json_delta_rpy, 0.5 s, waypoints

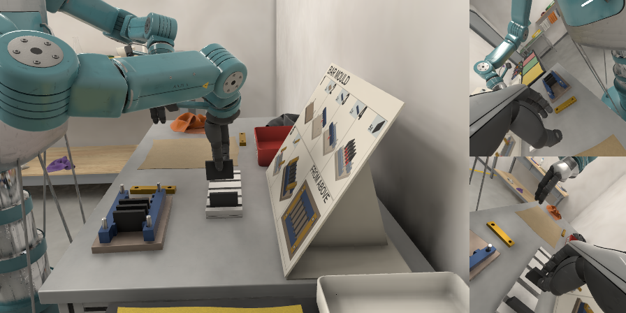R 493 -51 96, 0 0 -100, 2 100 0, 3, tips 15 37 124, 21 55 126, 3 56 125. L 345 135 151, 0 -1 -100, -10 100 -1, 36, tips 15 -21 124, 21 -72 125, 4 -73 125. Base. Camera 527 -821 383, 0 94 -34, 100 -1 -3

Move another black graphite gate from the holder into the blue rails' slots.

{"right": {"position": {"x": -142.9, "y": -41.2, "z": 12.6}, "rotation": {"roll": 1.5, "pitch": 0.5, "yaw": 2.3}, "grip": 0.00, "thumb": {"thumb_x": 3.0, "thumb_y": 18.9, "thumb_z": -7.0}, "index": {"index_x": -0.7, "index_y": -13.2, "index_z": -6.0}, "middle": {"middle_x": 0.5, "middle_y": -5.8, "middle_z": -2.7}}, "left": {"position": {"x": -0.1, "y": 0.1, "z": -0.1}, "thumb": {"thumb_x": 0.1, "thumb_y": 0.0, "thumb_z": 0.0}, "middle": {"middle_x": 0.1, "middle_y": 0.7, "middle_z": 0.3}}}
